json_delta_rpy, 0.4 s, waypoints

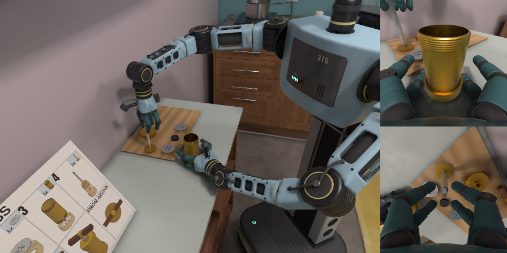R 563 -287 122, 0 0 -100, 18 -98 0, 25, tips 19 -20 131, 19 20 131, -19 21 131, -19 -20 131. L 438 -183 32, 17 -97 -18, -98 -18 0, 95, tips 19 55 131, 19 -56 131, -19 -38 134, -19 38 133. Base. Camera 672 512 694, -26 -76 -60, -93 36 -6

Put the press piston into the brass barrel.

{"right": {"position": {"x": 0.1, "y": 0.0, "z": 0.0}, "grip": 0.08, "thumb": {"thumb_x": 0.0, "thumb_y": 7.0, "thumb_z": 0.0}, "index": {"index_x": 0.0, "index_y": -8.5, "index_z": 0.0}, "middle": {"middle_x": 0.0, "middle_y": -8.5, "middle_z": 0.0}, "ring": {"ring_x": 0.0, "ring_y": 8.8, "ring_z": 0.0}}, "left": {"position": {"x": -0.1, "y": 0.8, "z": -0.3}, "rotation": {"roll": 0.1, "pitch": 0.0, "yaw": 0.0}, "thumb": {"thumb_x": 0.0, "thumb_y": 0.4, "thumb_z": 0.2}, "index": {"index_x": 0.0, "index_y": -0.2, "index_z": -0.3}, "middle": {"middle_x": 0.0, "middle_y": 20.6, "middle_z": -2.8}, "ring": {"ring_x": 0.0, "ring_y": -18.8, "ring_z": -2.3}}}
